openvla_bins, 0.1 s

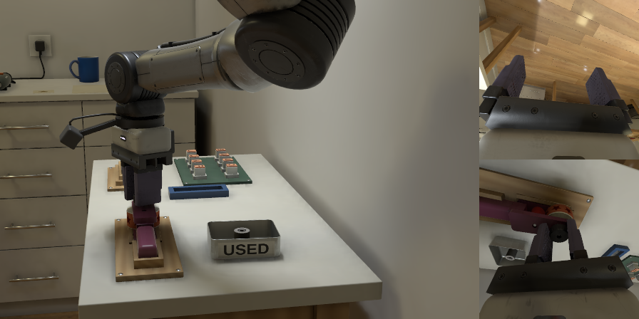R -144 50 976, 0 97 24, -56 -20 80, 25. L -496 -92 912, 0 97 24, -94 7 -32, 94. Camera 344, 1 -97 -24

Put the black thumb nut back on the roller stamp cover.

128 128 128 128 168 138 45 128 128 128 128 128 128 255
